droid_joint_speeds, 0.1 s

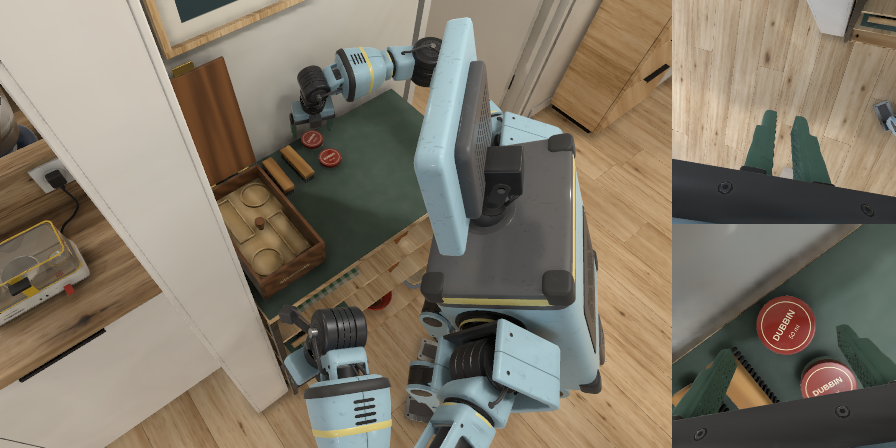R joints 128 51 -98 88 -97 89 -84, 592 -375 917, 12 -17 -98, -86 -51 -2, 95. L joints 146 73 -87 136 96 -106 22, 386 338 1040, 28 18 -94, -59 -75 -32, 16. Torso joints 367. Base. Camera 270 528 1918, 14 -51 -85, -96 -27 0

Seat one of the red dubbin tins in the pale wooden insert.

[-0.11, 0.01, -0.02, -0.06, -0.06, -0.12, -0.04, 0.14, 0.00, 0.00, 0.00, -0.01, -0.01, 0.00, -0.01, 0.86, 0.000, 0.000, 0.000, 0.00]
